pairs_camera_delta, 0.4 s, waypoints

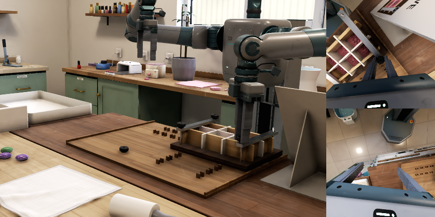R -77 -238 1826, -3 98 21, 46 20 -86, 128. L 229 84 1159, -3 98 21, 28 21 -94, 28. Base. Camera 425, 3 -98 -21

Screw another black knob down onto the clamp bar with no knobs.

R: position x=+0 y=+0 z=+0 rotation rx=-0.1 ry=+0.0 rz=+0.0 | L: position x=+0 y=+0 z=+0 rotation rx=+0.1 ry=+0.0 rz=+0.0 grip=+15
